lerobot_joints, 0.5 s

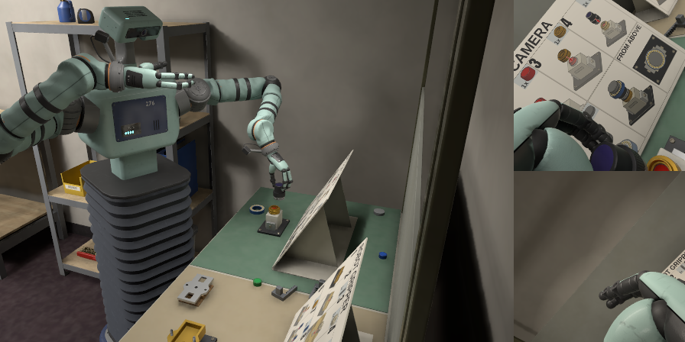R joints 69 64 -27 104 -89 46 -96, 492 -91 1446, -10 99 5, 97 10 -22, 81, tips 13 -10 103, 18 89 104, 3 90 105. L joints 43 89 -61 131 58 -70 100, 404 326 1008, 0 0 -100, -99 -15 0, 28, tips 13 -19 104, 21 -59 105, 5 -59 105. Torso joints 351. Base. Camera 1325 -565 1589, -70 60 -38, 65 76 0
{"right_j1.pos": 69.0, "right_j2.pos": 63.6, "right_j3.pos": -27.1, "right_j4.pos": 103.7, "right_j5.pos": -88.8, "right_j6.pos": 46.5, "right_j7.pos": -96.0, "right_grip.pos": 100, "right_thumb_x.pos": 12.6, "right_thumb_y.pos": -10.3, "right_thumb_z.pos": 103.3, "right_index_x.pos": 17.8, "right_index_y.pos": 89.0, "right_index_z.pos": 104.3, "right_middle_x.pos": 3.4, "right_middle_y.pos": 89.6, "right_middle_z.pos": 105.3, "left_j1.pos": 43.5, "left_j2.pos": 88.9, "left_j3.pos": -61.1, "left_j4.pos": 130.7, "left_j5.pos": 58.5, "left_j6.pos": -70.0, "left_j7.pos": 99.6, "left_grip.pos": 34, "left_thumb_x.pos": 12.9, "left_thumb_y.pos": -18.6, "left_thumb_z.pos": 104.5, "left_index_x.pos": 20.5, "left_index_y.pos": -58.5, "left_index_z.pos": 105.4, "left_middle_x.pos": 5.5, "left_middle_y.pos": -59.4, "left_middle_z.pos": 105.3, "t1.pos": 350.9, "forward.pos": 0.0, "left.pos": 0.0, "turn_left.pos": 0.0}

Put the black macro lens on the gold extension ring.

{"right_j1.pos": 69.0, "right_j2.pos": 63.6, "right_j3.pos": -27.1, "right_j4.pos": 103.7, "right_j5.pos": -88.8, "right_j6.pos": 46.5, "right_j7.pos": -96.0, "right_grip.pos": 100, "right_thumb_x.pos": 12.6, "right_thumb_y.pos": -10.3, "right_thumb_z.pos": 103.3, "right_index_x.pos": 17.8, "right_index_y.pos": 89.0, "right_index_z.pos": 104.3, "right_middle_x.pos": 3.4, "right_middle_y.pos": 89.6, "right_middle_z.pos": 105.3, "left_j1.pos": 43.2, "left_j2.pos": 87.9, "left_j3.pos": -61.3, "left_j4.pos": 130.7, "left_j5.pos": 57.7, "left_j6.pos": -70.8, "left_j7.pos": 100.4, "left_grip.pos": 16, "left_thumb_x.pos": 14.9, "left_thumb_y.pos": -28.6, "left_thumb_z.pos": 102.5, "left_index_x.pos": 19.6, "left_index_y.pos": -53.5, "left_index_z.pos": 104.4, "left_middle_x.pos": 5.4, "left_middle_y.pos": -53.6, "left_middle_z.pos": 103.5, "t1.pos": 350.9, "forward.pos": 0.0, "left.pos": 0.0, "turn_left.pos": 0.0}
